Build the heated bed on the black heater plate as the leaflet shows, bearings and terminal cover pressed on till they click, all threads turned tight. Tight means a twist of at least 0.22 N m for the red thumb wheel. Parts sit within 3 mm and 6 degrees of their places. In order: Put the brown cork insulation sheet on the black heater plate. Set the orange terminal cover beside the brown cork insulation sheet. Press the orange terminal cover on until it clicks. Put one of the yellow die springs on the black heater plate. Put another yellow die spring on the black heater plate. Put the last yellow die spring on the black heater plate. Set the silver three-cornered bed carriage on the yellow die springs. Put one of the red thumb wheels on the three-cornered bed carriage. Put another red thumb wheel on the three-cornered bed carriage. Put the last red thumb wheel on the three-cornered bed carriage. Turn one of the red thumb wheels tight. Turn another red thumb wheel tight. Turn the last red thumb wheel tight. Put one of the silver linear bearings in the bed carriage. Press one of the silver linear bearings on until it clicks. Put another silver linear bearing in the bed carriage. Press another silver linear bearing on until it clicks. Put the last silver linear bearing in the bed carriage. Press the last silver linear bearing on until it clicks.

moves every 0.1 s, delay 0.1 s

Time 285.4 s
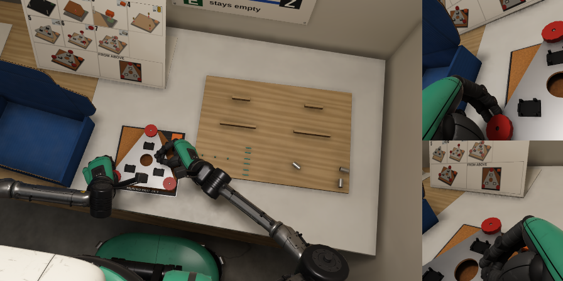C572 R462774325425566497495499600000t515541624i523550625m506548622r490541560l478541555e554710247 L429774312499600500541500409032t515479624i524431625m507433625r490460564l479461558e355718291

L503499503500537499500t500491498i499505499m499505498r500500497
L502499502500552499500l500500498e458467495
L502498501501556499500t502490498r500500497l500500498
L502499501500556499500t502488498l500500498
L502499500500557499500t501487498i500505499m501505499r500499497l500499498e470463491
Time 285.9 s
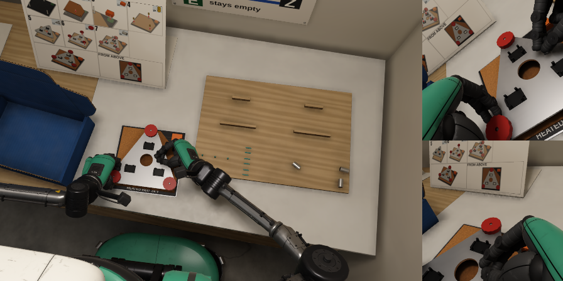C572 R462774325425566497495499600000t515541624i523550625m506548622r490541560l478541555e554710247 L430774313499600500467500406031t515479624i523432625m505433625r491460560l479460554e337703288

L501499500500554499500t501486498i499506499m501506499l500499498
L501499500499548499500
L502499500499543499500m500507497r499499499l500499499
L502499500500536499500i499507498
L501499500500529499500e518466520
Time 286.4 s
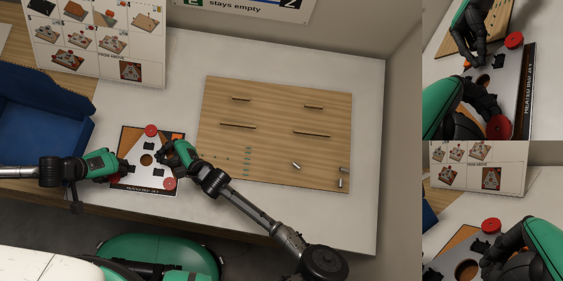C572 R462774325425566497495499600000t515541624i523550625m506547622r490541560l478541555e554710247 L430774312500600500408500461031t515478624i523432625m506433625r490459557l479459552e333689289

L500499501500526500500t500489497i500505498m500505498r500499499e519472518
L500500502500525501500t500491498i500504499m500504499e510492509
L500500501500528501500r500499499e502518500
L500499500499535500500t499490498i499506499m500505498e501533497
L499499500499541500500t499488498i499507499m500506498
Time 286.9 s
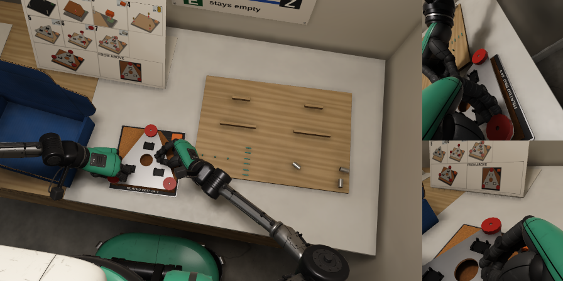C572 R462774324425566497495499600000t515541624i523550625m506548622r490541560l478541555e554710247 L430774312499600501401499511031t516478624i524431625m506433625r490458556l478459551e339682296

L499500500499548500500t499488497i499508498r500499500
L500500501500553500500m500507497
L500500501500556500500m500508497
L499500501500557501500e545503520
L499500501500557501500
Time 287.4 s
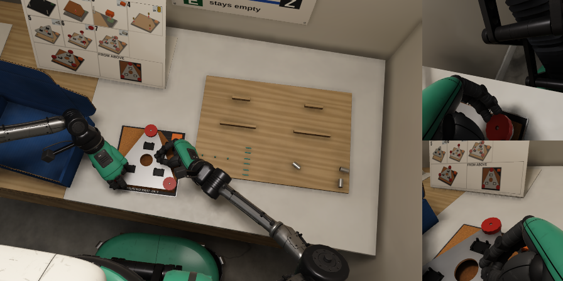C572 R462774325425566497495499600000t515541624i523550625m506548622r490541560l478541555e554710247 L430774312501600500445500584031t515477624i524432625m506433625r490457556l478459551e352692302

L499499501500556501500e545496515
L500499502500538501500
L500499502500516501500
Lt500489498i499506499m500506498
Lt500488498i498507499m500507498
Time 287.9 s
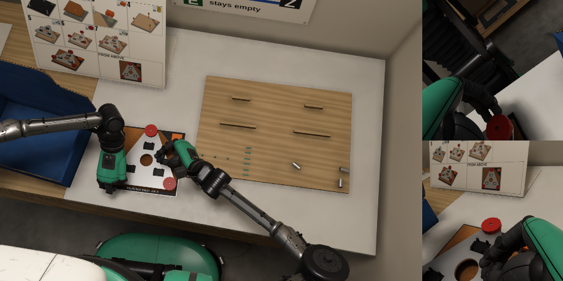C572 R462774325425566497495499600000t515541624i523550625m506548622r490541560l478541555e554710247 L430774312500600499518501598031t515478624i524432625m506433625r490457556l478459551e369692308

Lt500490498i499506499m500506498
Lt500496499i500503499m500503499
Lt500501500i501500500m500500499
Lt500501500i500499500m500499500
Lt500502500i500498500m500498500
Lt500502500i500498500m500498500
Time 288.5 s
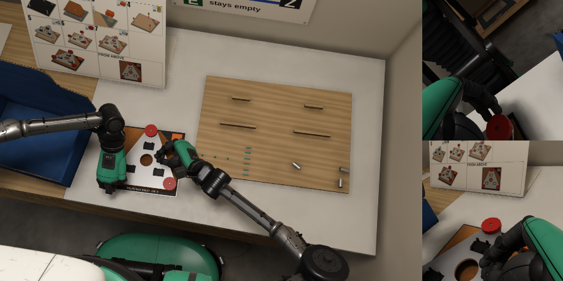C572 R462774325425566497495499600000t515541624i523550625m506548622r490541560l478541555e554710247 L430773312500600500518500598034t515479624i524430626m506431625r490457556l478459551e369692308

Lt500503500i500497500m500497500
Lt500501500
hold
Li500499500m500497500r500502503l500501501
L500500501500499500500i499499500r500501503l500502505
L500498500500481500500r500502507l500501504
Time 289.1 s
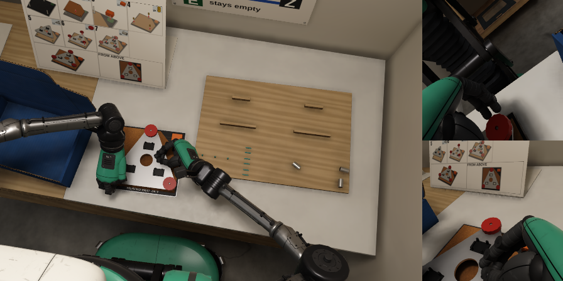C572 R462774325425566497495499600000t515541624i523550625m506548622r490541560l478541555e554710247 L430773312500600500518500598040t515481624i524426626m506426626r490458558l478459552e369692308

L500494500500459501500r500500504l500501503e467499491
L499494501500447501500i500499500r500500504l500500502e456497486
L500495501500443500500r500500502e453496482
L500498501499442499500r500500502l501500502e453495479
L501499501500443499500r500500502
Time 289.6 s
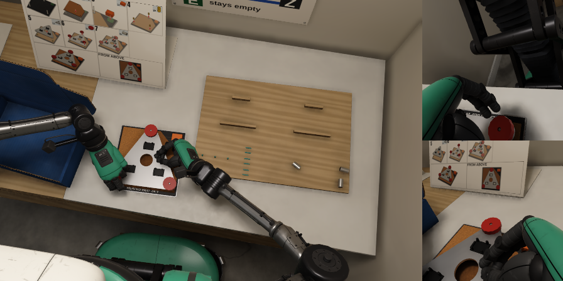C572 R462774325425566497495499600000t515541624i523550625m506548622r490541560l478541555e554710247 L430771312499600500442499582041t515481624i524425626m506425626r490459564l478460557e353691303

L501500501500448499500r500500502l500500502
L501500501500453499500r500501501l500500502e474488483
L500500501500457500500r500501501
L501499501500463499500
L501499500500467499500e488501489
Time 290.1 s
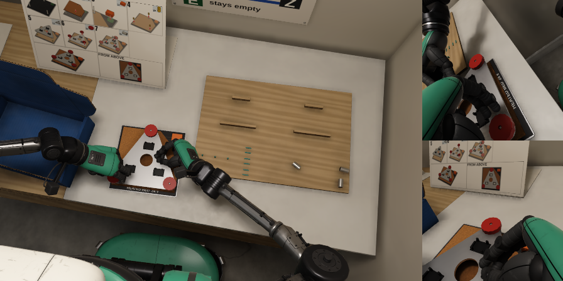C572 R462774325425566497495499600000t515541624i523550625m506548622r490541560l478541555e554710247 L430771312498600499400498507041t515481624i524425626m506425626r490460566l478461559e337685293

L501500500500469500500
L501500500500467500500
L501500501501463500500
L500500502501460500500
L500500502501454500500e506527496
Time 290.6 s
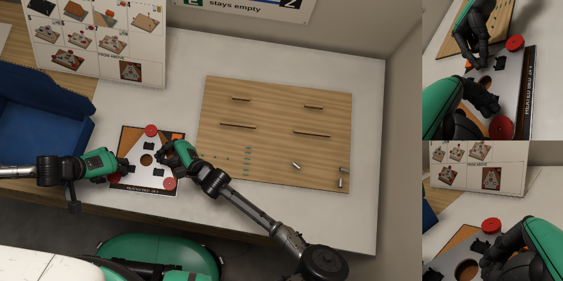C572 R462774325425566497495499600000t515541624i523550625m506548622r490541560l478541555e554710247 L430771312499600499415499447041t515481624i524425626m506425626r490460566l478460560e331691287

L500501502500448500500
L501501503501444500500
L501502502501443501500e539537514
L501505501500442502500
L500508501500443502500i500502500m500502500
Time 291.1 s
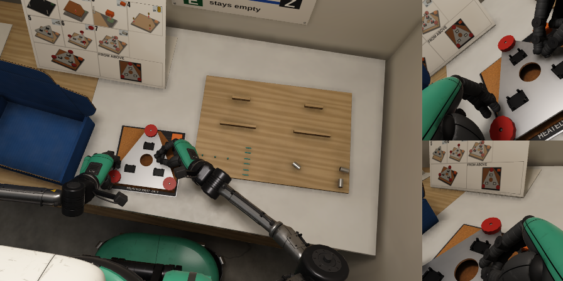C572 R462774325425566497495499600000t515541624i523550625m506548622r490541560l478541555e554710247 L430771313501600500496500400041t515481624i524425626m506425626r490460566l478460560e341707288

L500508499500460502500t500496501i500506500m500505500e536527503
L500504499500482502500m500505500
Lt500495500i500506500m500505500
Lt500501500i500506500m500506500
Li500501500
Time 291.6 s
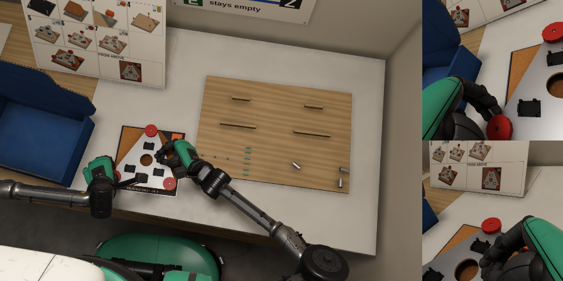C572 R462774325425566497495499600000t515541624i523550625m506548622r490541560l478541555e554710247 L430774312500600500542500409033t515479625i524431626m506431626r490460566l478460560e355718290

Lm500503500
Lt501491499i499504499m500501499r500500499
Lt501486497i499507498m500503498r500500497l500500498
Lt501489498m500504498l501500497
Lt501489498i499507498m500505498r500500497
L501500502500517499500r500500497l501499498
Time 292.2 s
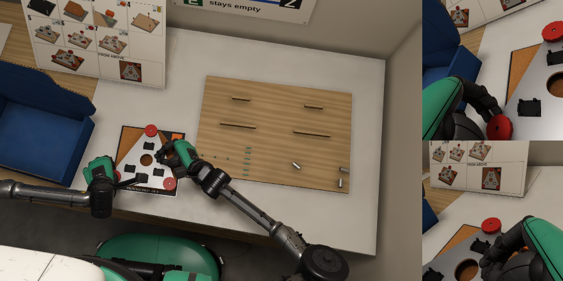C572 R462774325425566497495499600000t515541624i523550625m506548622r490541560l478541555e554710247 L430774312499600500542500409031t515478624i524432626m506433625r490460564l479460558e355719290

L502499503500539499500r500500497l501500498
L502499502500553499500r500500497l500500498e458466495
L502499501500556499500t501487498i500507499m500505499r500500497l500500498
L502499501500557499500t501486497i499508498m500506498l500500498
L502499500500557499500t501484497i499509498r500499497l500499498e471463492
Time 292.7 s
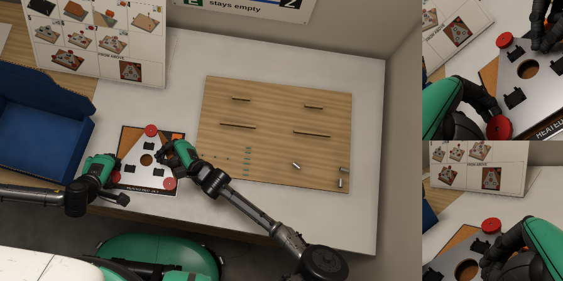C572 R462774325425566497495499600000t515541624i523550625m506548622r490541560l478541555e554710247 L430774313500600500476500403031t515479625i524432625m506433625r491460560l479460554e340707288

L502499500500554499500l500499498
L501500500499548499500l500499498
L501499499499543499500r499499499
L501499500500536499500m500507498l500499499e512466518
L501499501500529499500
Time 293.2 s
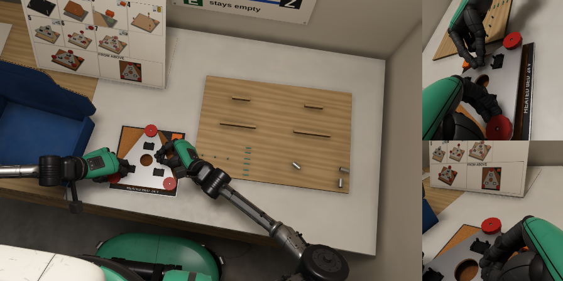C572 R462774325425566497495499600000t515541624i523550625m506547622r490541560l478541555e554710247 L430774312499600500407499462031t513478625i524432626m506433625r490459557l478459551e333689289

L500499501500526500500t503485497r500498499
L500500501500526501500e508499507
L500500501500531501500e502523499
L499500500499538500500e504534498
L499500500499543500500
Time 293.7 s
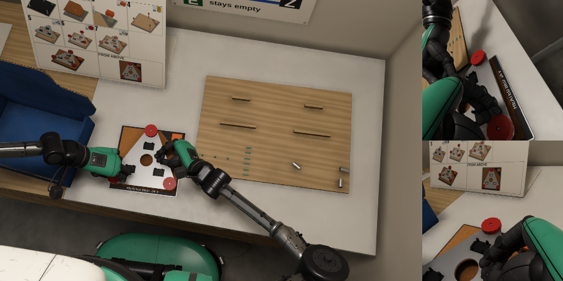C572 R462774325425566497495499600000t515541624i523550625m506548622r490541560l478541555e554710247 L430774312499600501401499514031t516478625i524432626m506434625r490457556l478458551e338684295

L499500500499549500500
L499500500500555500500
L499500501500557500500e543505522
L499500501500557501500
L499500501500557501500e547499517
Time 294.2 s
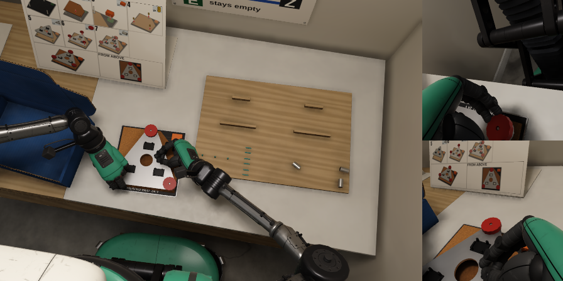C572 R462774325425566497495499600000t515541624i523550625m506548622r490541560l478541555e554710247 L430774312501600500451500587031t515478625i524432626m506433626r490457556l478458551e353693302

L499500502500552501500t500485496
L499500502500531501500
hold
hold
L500500502501500500500t501486497
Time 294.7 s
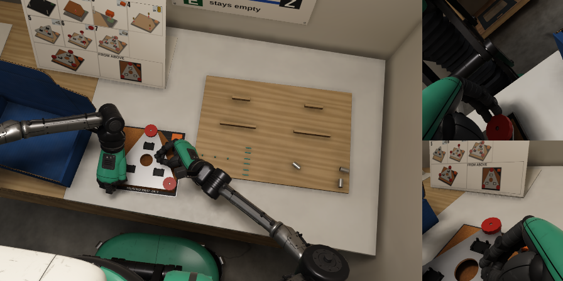C572 R462774324425566497495499600000t515541624i523550625m506548622r490541560l478541555e554710247 L430774312500600499518501598031t514478624i524432626m506433626r490457556l478458551e369693307

Lt501493499i499505499m500503499
Lt501500500i500499500m500501500
Lt500501500m500499500
Lt500502500i500498500m500499500
Lt500502500i500498500m500498500
Lt500504500i500497500m500497500
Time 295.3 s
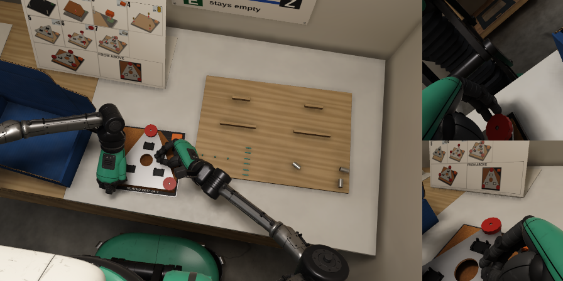C572 R462774325425566497495499600000t515541624i523550625m506548622r490541560l478541555e554710247 L430773312500600500519500598035t514479624i524429626m506430626r490457556l478458551e369693307

Li500495499m500494499r500501502l500500502
Lt501501500i500497500m500494499r500502506l501502505
Li500498500m500497500r500502504l500502503
Lr500503504l501502505
L500498500499485500500i500501500m500501500r500502504l500500503
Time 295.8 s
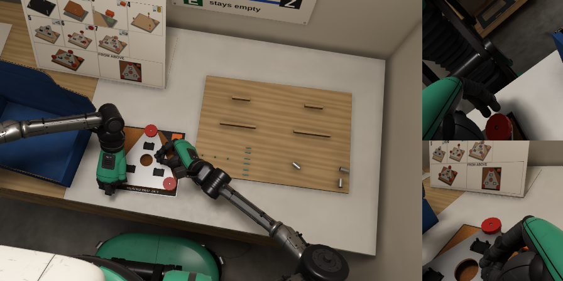C572 R462774325425566497495499600000t515541624i523550625m506548622r490541560l478541555e554710247 L430774312500600500518500598043t515482624i524424626m506424626r490459560l478460555e369693307

L499494500499463501500e471497493
L499494501500448501500l500500502e458495488
L500495501500443500500r500499502e453496483
L500497501500443499500e453497479
L501498501500443499500
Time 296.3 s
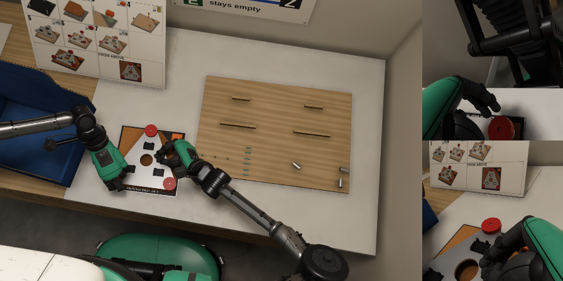C572 R462774325425566497495499600000t515541624i523550625m506547622r490541560l478541555e554710247 L430771312499600500445499584042t515482624i524425626m506425625r490460565l478460559e354692303

L501500501500446499500l501501501e462491478
L500500501500451499500
L500500502500456500500
L501500501500461499500
L502499500500465499500e488499489
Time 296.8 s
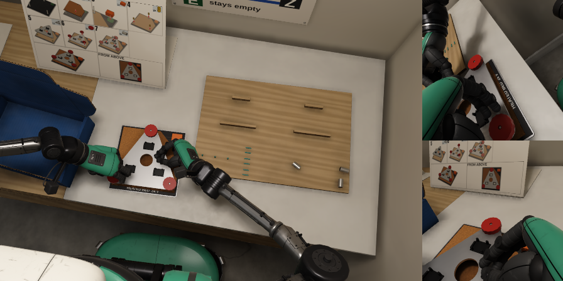C572 R462774325425566497495499600000t515541624i523550625m506548622r490541560l478541555e554710247 L429771312498600499400498508042t515482624i524425626m506425625r490460566l479461560e336687293

L501499500500467500500
L501500500500465500500
L501501501500462500500
L501501502501459500500
L500500502501453501500
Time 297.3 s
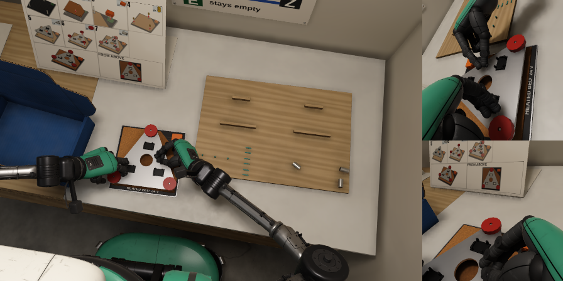C572 R462774325425566497495499600000t515541624i523550625m506548622r490541560l478541555e554710247 L430771312499600499416499446042t515482624i524425626m506425625r490460566l479461560e331692286

L500500502501447501500e518531504
L500501502501444500500
L501503502501443500500e539536513
L500506501500443501500
L500508501500445502500t500498500i500503500m500502500
